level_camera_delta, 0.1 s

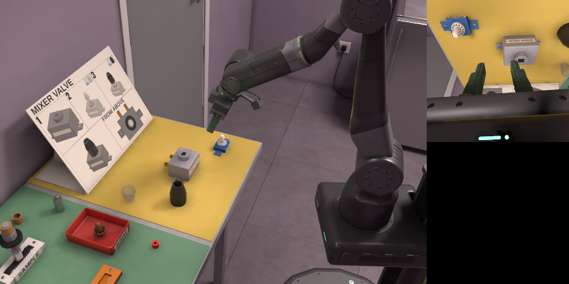R 20 801 1096, -31 94 12, -32 1 -95, 40. Camera 965, 1 62 78, 100 -2 0

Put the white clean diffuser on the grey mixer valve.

R535509539499511500504
